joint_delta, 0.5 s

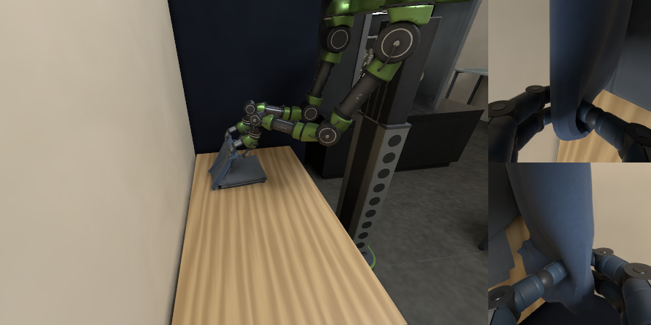R joints 4 9 94 2 -89 -9, 657 -244 193, 81 7 -59, 59 5 81, 6, tips 0 -9 142, 12 13 146, -12 13 146. L joints -34 19 80 -9 -88 38, 641 -48 192, 81 7 -59, -59 -5 -81, 5, tips 0 9 141, 12 -13 146, -12 -13 145. Torso joints 766. Base. Camera 663 993 761, -6 -86 -51, -99 10 -4

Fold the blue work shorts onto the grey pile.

R507479520501502493494t500514493i500485494m500486493 L487485515497499513495t500487494i500515494m500513495 B500500500
